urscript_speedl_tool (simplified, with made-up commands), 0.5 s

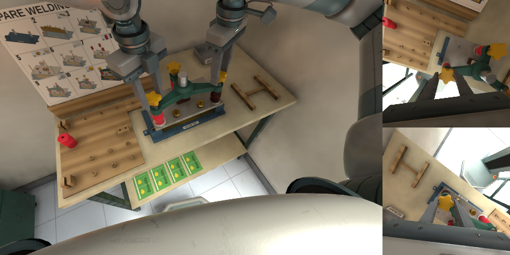R 91 355 418, 0 100 0, -60 0 -80, 47. L -115 356 317, 0 100 0, 60 0 80, 47. Base. Camera 548, 0 85 53, 100 0 0

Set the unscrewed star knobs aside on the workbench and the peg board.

right: speedl(in_tool([0.003, -0.023, -0.068, 0.00, 0.00, 0.33]), a=5)
right: rq_move(181)
left: speedl(in_tool([0.029, -0.008, -0.066, 0.00, 0.00, 0.39]), a=5)
left: rq_move(181)
set_base([0.000, 0.000, 0.000])
